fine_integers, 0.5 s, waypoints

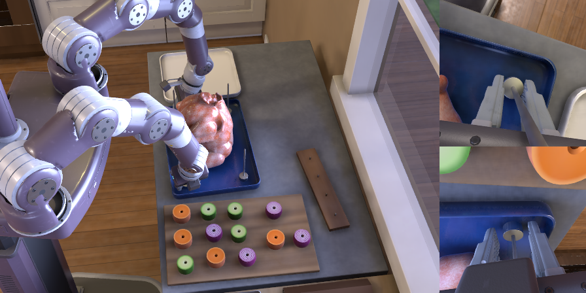R 302 193 827, -15 34 -93, -90 -43 -1, 40. L 243 461 824, -35 -11 -93, -32 95 0, 25. Base. Camera 465 -837 2195, -4 65 -76, 100 7 0
30210,19293,82708,-24424,15460,4679,3999,24278,46112,82350,4431,-27302,818,2476,0,0,0

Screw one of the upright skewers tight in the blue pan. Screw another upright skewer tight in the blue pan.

30368,19471,82683,-28128,9346,5436,3999,24362,46022,82326,4386,-27333,860,0,-1,-19,-4
